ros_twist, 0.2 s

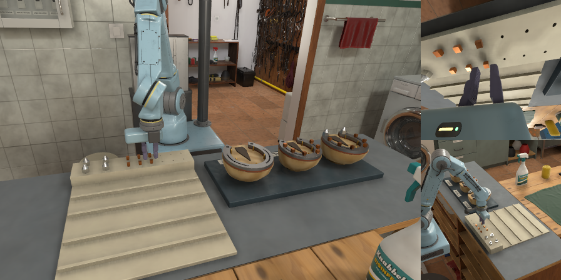R 402 -114 70, 0 0 -100, 0 100 0, 20. Base. Camera 1159 -196 486, -85 30 -44, 31 95 3

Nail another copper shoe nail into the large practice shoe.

twist: {linear: {x: -0.001, y: -0.003, z: -0.039}, angular: {x: 0.00, y: 0.00, z: 0.00}}
gripper: {position: 0.020}
cmd_vel: {linear: {x: 0.000, y: 0.000}, angular: {z: 0.00}}
